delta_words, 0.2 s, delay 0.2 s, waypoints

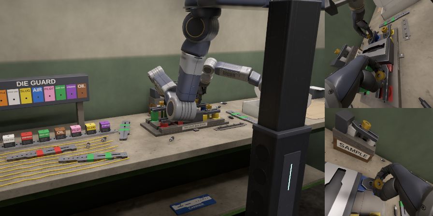R 202 408 1611, -1 100 -1, -21 0 98, 23, tips 14 27 124, 23 65 125, 6 66 125, -10 41 57, -21 40 52. L 50 427 1415, 0 100 -1, -53 -1 -85, 22, tips 16 -28 124, 25 -64 126, 6 -66 125, -10 -41 57, -21 -41 52. Base. Camera 518, 0 27 96, 100 -1 0

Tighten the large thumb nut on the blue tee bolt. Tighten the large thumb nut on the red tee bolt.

R up 1 cw 49 tipright 1 close 14t502518495i500492498m499490496r500502499l500501499 L left 1 away 1 cw 51 close 14t500479494i498511497m499510497r499499499l500499499 B500500500
